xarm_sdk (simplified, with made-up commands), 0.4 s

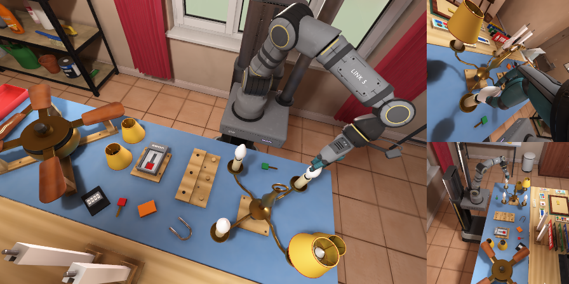R 369 233 1012, 0 1 -100, 60 -80 -1, 15, tips 14 21 104, 13 59 105, 5 37 53. Base. Camera 704 -23 1511, -54 -10 -83, -27 96 6
arm.set_servo_cartesian([368.7, 232.6, 1012.3, -179.5, -0.3, 37.0])
arm.set_gripper_position(155)
arm.move_thumb(14.2, 20.7, 104.3)
arm.move_index(13.4, 58.6, 105.5)
arm.move_middle(5.2, 37.3, 53.4)
base.move(0.0, 0.0, 0.0)

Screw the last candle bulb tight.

arm.set_servo_cartesian([367.2, 232.1, 1011.7, -179.5, 0.0, 94.1])
arm.set_gripper_position(214)
arm.move_thumb(14.2, 17.2, 104.3)
arm.move_index(14.2, 62.5, 105.5)
arm.move_middle(5.2, 36.9, 53.6)
